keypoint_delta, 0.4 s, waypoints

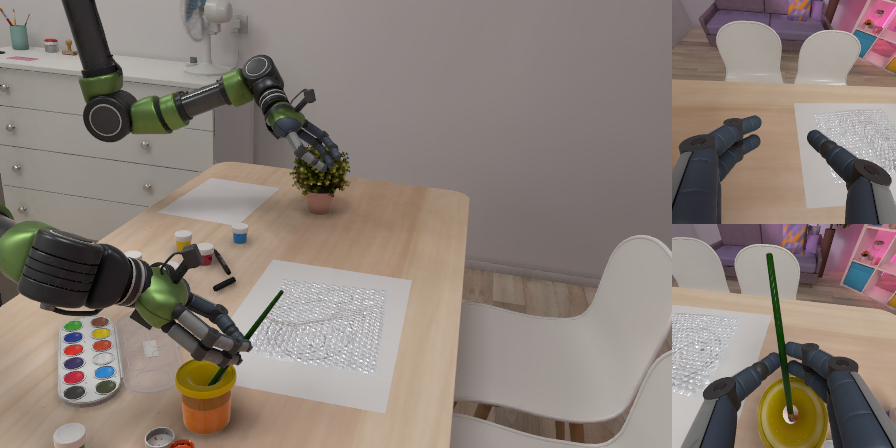R -100 453 666, 84 54 -6, -1 -9 -100, 3, tips 0 -11 145, 12 9 147, -12 9 147. L 2 358 1201, 74 62 -24, -31 0 -95, 50, tips 0 34 146, 12 -33 147, -12 -33 147. Camera 569, 2 38 92, 100 -6 0

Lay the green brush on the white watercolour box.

R505493501500499495500500504t500508497i500494497m500493498 L500500500t500500500i500499500m500500500
